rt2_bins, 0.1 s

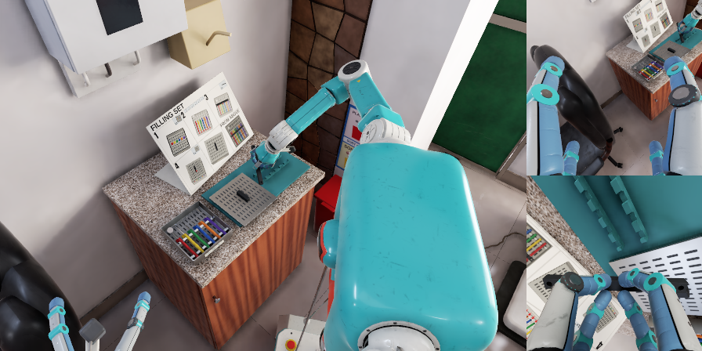R 401 -450 869, 43 -19 -88, 30 95 -6, 15, tips 0 -14 122, 15 0 122, 0 14 122, -14 0 122. L 441 330 1300, 47 -71 -52, -62 -69 38, 126, tips 0 73 123, 73 0 123, 0 -73 123, -73 0 123. Base. Camera 202 442 1792, 13 -66 -74, -98 -21 1

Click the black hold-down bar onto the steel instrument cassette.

0 137 145 129 142 118 114 255 128 128 128 128 128 128 128 128 128 128 128 128 128 128 128 128 128 128 0 128 128 128 128 128 128 128 128 128 128 128 128 128 128 128
